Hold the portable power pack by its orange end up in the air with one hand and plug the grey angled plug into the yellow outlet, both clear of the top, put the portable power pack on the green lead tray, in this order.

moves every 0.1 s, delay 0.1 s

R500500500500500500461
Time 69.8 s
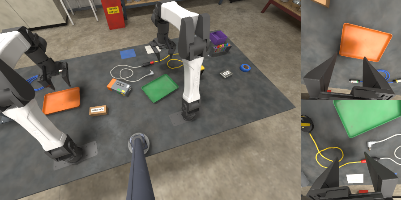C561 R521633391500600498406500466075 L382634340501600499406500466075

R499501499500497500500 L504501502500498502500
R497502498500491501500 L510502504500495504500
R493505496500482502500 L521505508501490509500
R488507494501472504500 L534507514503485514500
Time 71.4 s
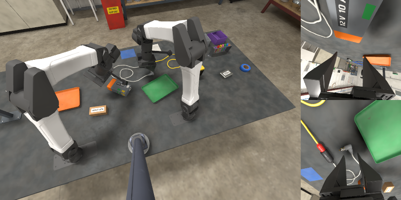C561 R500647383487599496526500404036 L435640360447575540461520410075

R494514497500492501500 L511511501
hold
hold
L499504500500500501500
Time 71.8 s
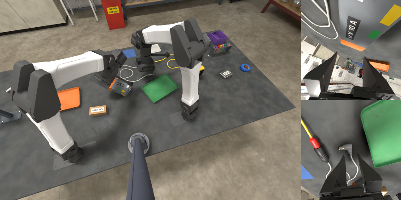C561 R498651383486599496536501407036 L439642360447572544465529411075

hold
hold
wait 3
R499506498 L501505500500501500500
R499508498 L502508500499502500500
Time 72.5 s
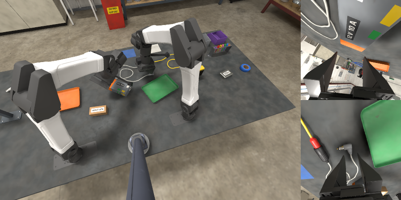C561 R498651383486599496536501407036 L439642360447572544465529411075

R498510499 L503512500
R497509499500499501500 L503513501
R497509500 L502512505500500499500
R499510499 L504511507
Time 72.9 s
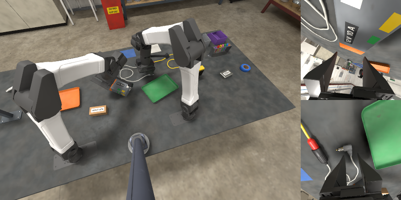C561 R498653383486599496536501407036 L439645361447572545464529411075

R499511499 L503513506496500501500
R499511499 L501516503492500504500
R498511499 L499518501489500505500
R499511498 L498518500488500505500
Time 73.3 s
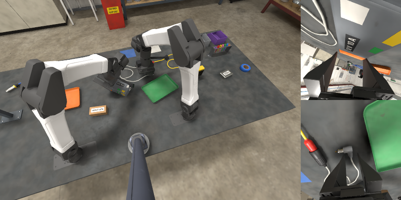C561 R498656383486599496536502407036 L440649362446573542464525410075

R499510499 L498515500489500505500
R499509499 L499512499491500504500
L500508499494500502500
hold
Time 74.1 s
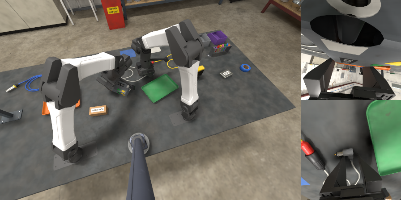C561 R498659383486599496536502407036 L440655362442575531462509408075

R499503498 L499502500499500500460
L499502500499500500490
L499501500499500500490
L499501500499500500490
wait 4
R499497500 L500493503500500500500
R498490501500499501500 L500483505502500499500
R496479502502499501500 L499467509505499498500
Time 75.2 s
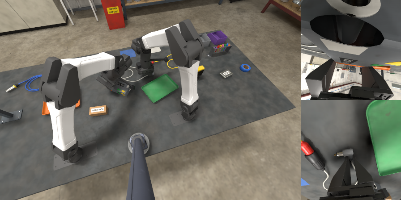C562 R498659383486599496536502407013 L440655362441575531462509408070

R494469506505498502500 L498451514509497495500
R490464516512496504500 L492437521515493489500
R485465525519493506500 L484428529522490484500
R479467533526491508500 L475424535528486480500
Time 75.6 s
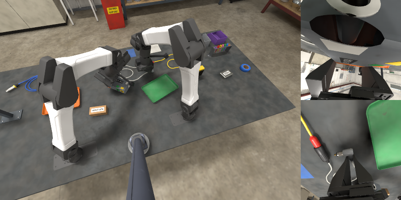C562 R496651385484599501538507408013 L438647364443576532466513407070

R474466540531490510500 L469423540532485478500
R473462541534491510500 L466422538534485478500
R474459538535493510500 L467422534534487479500
R476463529535497508500 L477427535533492478500
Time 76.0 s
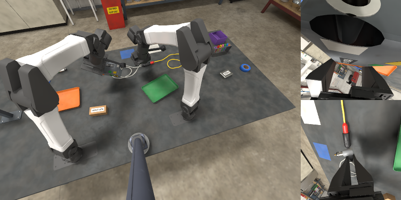C562 R489640397473591531545540420013 L428626375455577545487545411070

R478471517534502507500 L492431542534498477500
R482485499531509507500 L513435552535506474500
R486495484530514509500 L531434559536514473500
R489502470527515512500 L546432557537521473500
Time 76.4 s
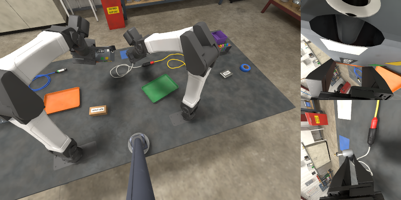C561 R481631404467570563540571442013 L424613386470571564504568426070

R490504461524513516500 L554435549536525476500
R484505454520507520500 L563446533533531479500
R475505448517501523500 L567460517529534484500
R470506443513495525500 L571473501526538488500
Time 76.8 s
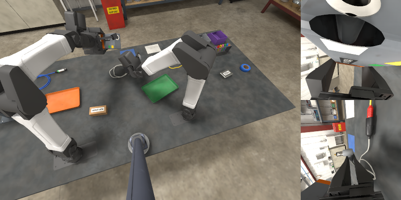C562 R478633394470547583523588458013 L438604399503556583507583444070

R470507439509491526500 L574479489525540490500
R477504437506489526500 L572482476525541491500
R484499438504489526500 L566482468524540491500
R493491450503491522500 L552480468522534492500
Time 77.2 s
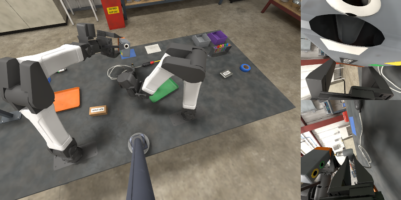C562 R467636372453521586495596473013 L464608398549536579493592462070

R498485464501493517500 L537477474520526492500
R500483480500496511500 L522473483516516493500
R501483492500498507500 L512471491
R501486498
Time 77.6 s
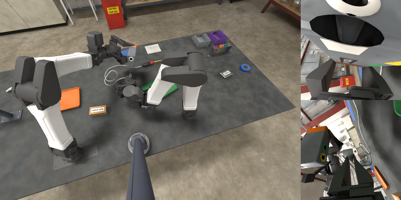C562 R465633358442509581478594474013 L477612389573524564487597478070

L505470498
hold
hold
hold
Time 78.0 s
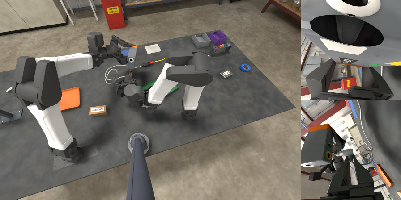C562 R465630357442507581475593474013 L478612388574523563487597479070

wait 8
R501495500
R502493501501500502500
R501490502501500503500
R501487503
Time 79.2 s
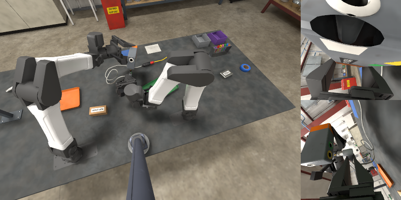C562 R466629358442506581475593475013 L478612388574523563487597479070

R501486503
R500487503
R499491502
hold
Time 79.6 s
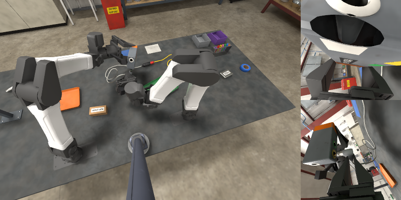C562 R466625359442506581474593475013 L478612388574523563487597479070

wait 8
R498496502
R499496503501500502500
R499494503
R500491502 L505472497507503495500
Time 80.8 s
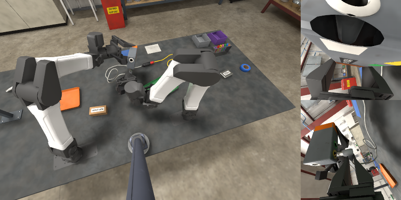C562 R466625359442506581474593475013 L478612388574523563487597479070

R503485504501502503500 L504480496506504497500
R507478508502505505500 L503491496504504498500
R514470513503509508500 L502506492501505501500
R522461519505514511500 L499523488498506505500
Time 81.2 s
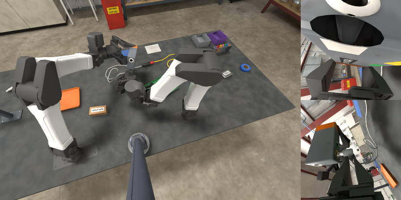C562 R467624360443505582473593476013 L478612388574524562487597479070

R530452523506520515500 L495541485495507508500
R538446525506525517500 L491558482493508512500
R546439528506529520500 L488571476490509514500
R553434530507533522500 L486582471486511516500
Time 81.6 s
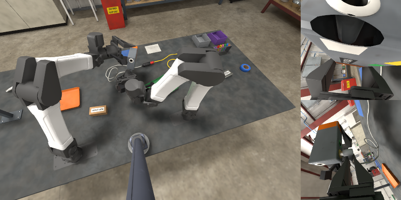C562 R468622360443504582472593477013 L477613388575524562486597479070

R557430532507535525500 L486589465483512516500
R558431532507536525500 L488592461481513515500
R557428531507535527500 L489594460480513516500
R555426531507534529500 L488596461
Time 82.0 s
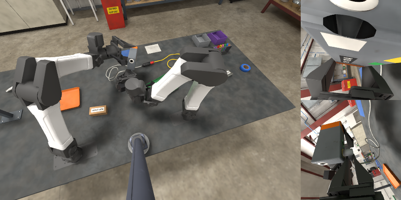C562 R469620361445503583472593478013 L477614387575525561485597479070

R555426530 L486596463481512517500
R555428529507534528500 L485594466483511517500
R553432528506532525500 L486586470484510516500
R547439526506530522500 L488575475486509514500
R535450522505523518500 L492553483491507511500
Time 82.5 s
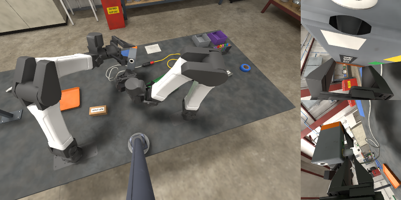C562 R469619361444504583472593477013 L477614387575524562486597480070

R523461517504516514500 L497529491496505507500
R511475511503509509500 L501504496500503502500
R502489506501502504500 L505480499504502497500
R498505500499498499500 L507457499508502492500
R496520496497496494500 L507439499511501489500
R496522495497496493500 L507436499512502488500
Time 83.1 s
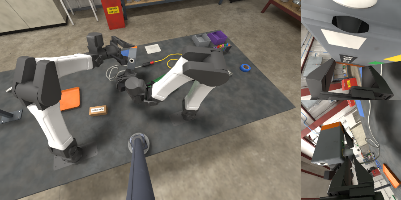C562 R468621361443505582473593476013 L477612388575523563487597480070

R497519496 L507440499511502489500
R499509500499499497500 L507454498509502492500
R500499501501500501500 L507466498507502494500
R499497500 L506468498507502495500
R498497500 L506468498
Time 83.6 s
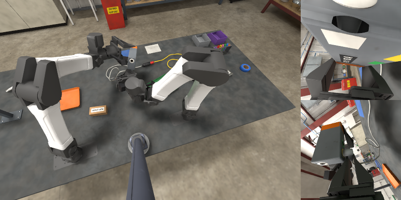C562 R468621360443505582474593475013 L478613388574523563487597480070

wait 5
R498497500500499502510
R498497500500499502508
hold
hold
R500496498
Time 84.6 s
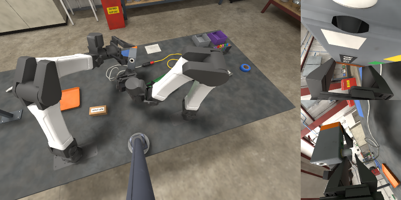C562 R468621360442506581474593475023 L478612388574523563487597479070

R502497494
R507499490500501501500 L504467499
R511502484499501499500 L502465500508502496500
R508506488497501496500 L493457502511502496500
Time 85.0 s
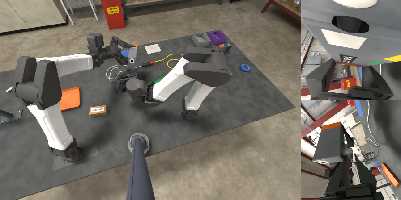C562 R469621358442505582473593475021 L477613388574524563487597479070

R500511501495502493500 L481447506514501497500
R493517518492504490500 L464438510517499500500
R489520533488505488500 L447431513520497502500
R492524544485507487500 L438428512522497504500
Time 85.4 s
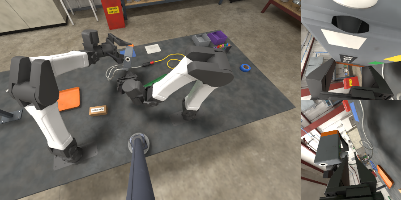C562 R469626359445516582481593469021 L469609390573524564482597483070

R499529551481509486500 L436428508523497505500
R509532552478510486500 L437431503522497506500
R519533551476512488500 L440435500520498507500
R527526548476515492500 L455444497518500508500
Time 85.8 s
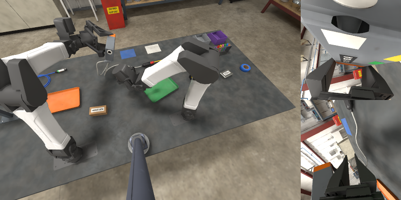C562 R468635377458543580491586450021 L446597394566521572473596497070

R532516547476517497500 L479455495516504508500
R536502546478519502500 L510468492513508508500
R540490546480521507500 L540478488510513509500
R543481544482523510500 L561485484508517509500
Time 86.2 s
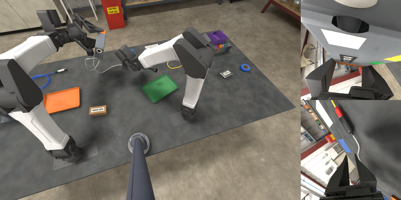C562 R479639393474564572481570431021 L440594394566524571461592506070

R546477540483524512500 L572491480507520509500
R550474534484524513500 L573495475506521509500
R553472528484524514500 L571497471506521510500
R553473520485524514500 L568496468506521510500
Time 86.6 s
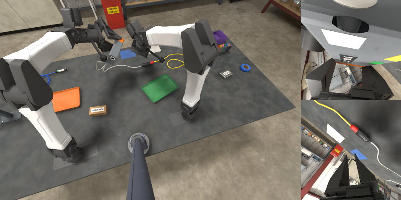C562 R495631407483575564452551428021 L463600387576534556450585516070

R552474512485524513500 L567496467508521510500
R546481503484523511500 L566497471510520510500
R536493494482521509500 L567500478514518512500
R526506486479518506500 L567504485518516513500
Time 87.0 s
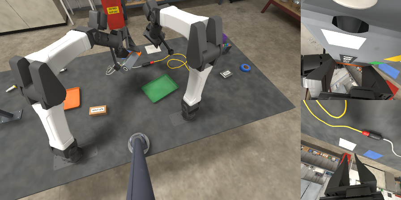C562 R512623411488583554427530438021 L484609377579547539440574531070

R518516479477516503500 L569508490521515515500
R513518475476515501500 L570511491523515516500
R510517473477514500500 L572512489524515517500
R509514473477514499500 L571511484525516517500
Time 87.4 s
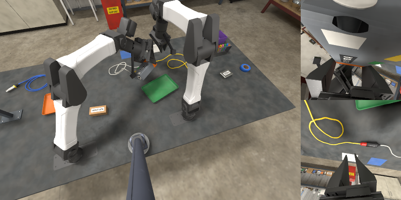C562 R518628403493595531416511448021 L506621373572559536432549554070

R508512473477515498500 L569509479525517516500
R506509475479514498500 L563507477524516515500
R504506479482514498500 L554505478523514512500
R501503485488510499500 L544502481518512506500
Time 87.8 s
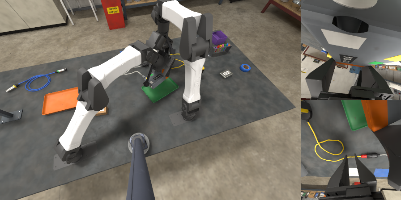C562 R521632395499600509409503459021 L523632367562568538434520572070

R501502491493506500500 L528496488512508501500
R501501496496503500500 L519486497509504496500
hold
L508475508507500494500
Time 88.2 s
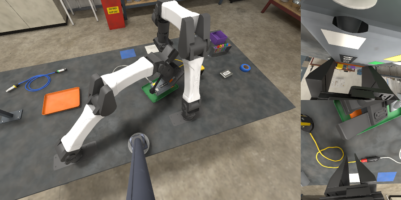C562 R522632391500600498406499466021 L532641360559571538441505581070

hold
hold
hold
L506473510
L505476512
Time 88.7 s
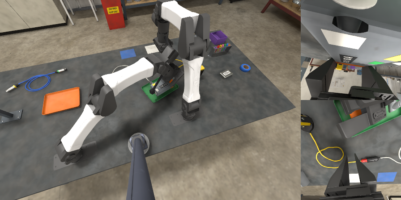C562 R522632391500600498406499466021 L533642360558571539441505581070

L504482514508500494500
L503485515
L502490514507499494500
L501495511505499496500
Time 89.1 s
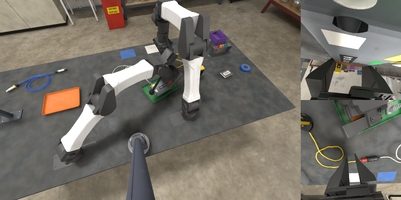C562 R521632392500600499406499466021 L532647362558571540441503581070

L497502506502499499500
L494506502500499501500
L493507501500499502500
L492510501499499502500
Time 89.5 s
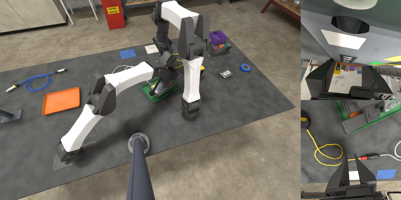C561 R521633394499600502406499466021 L532650362559570540441503581070

L491510501
R503499491
hold
hold
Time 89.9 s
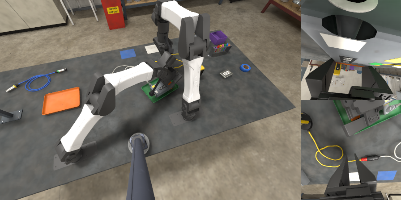C561 R521632392500600499406499466021 L532650362559570540441504580070

L493510502499500503510
hold
L494508501
L495501501
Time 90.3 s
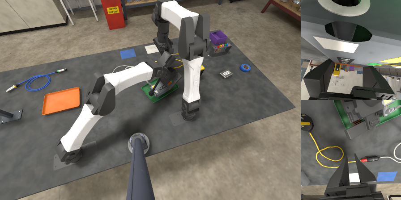C561 R521632392500600498406499466021 L531651362559570540441503581075

L496494501
L497481501
L497469503
L495453508501500496500
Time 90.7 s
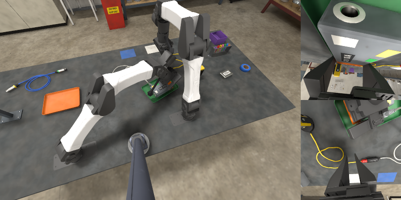C561 R522632391500600497406499466021 L529649359555575537441504581075

L492438514502502490500
L483427519503503485500
L472420520503504482500
L470424519504503482500
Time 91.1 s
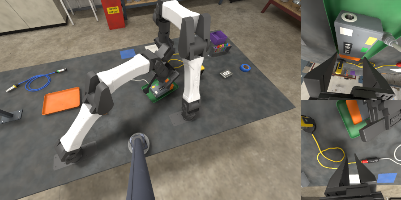C562 R522632391500600497406499465021 L523640358557577528444511582075

L477445511504503487500
L489476502502503493500
hold
hold
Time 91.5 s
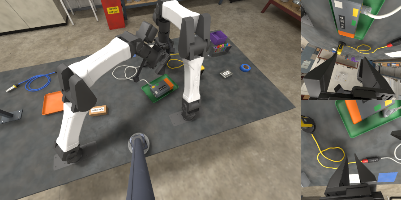C561 R522632391500600497406499466021 L515621362569566530448515584075

hold
L500501500500500500500
hold
hold
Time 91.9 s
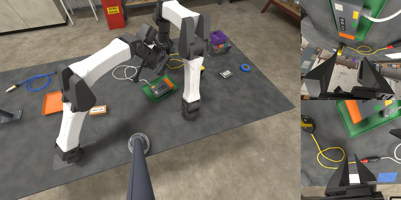C561 R522632391500600497406499466021 L515622361568567529448516584075

hold
hold
hold
hold
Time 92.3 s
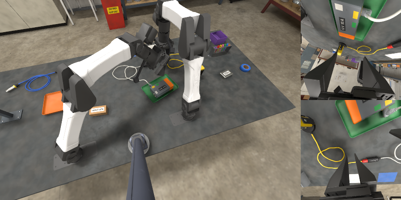C561 R522632391500600497406499466021 L515622361568567529448516584075

done
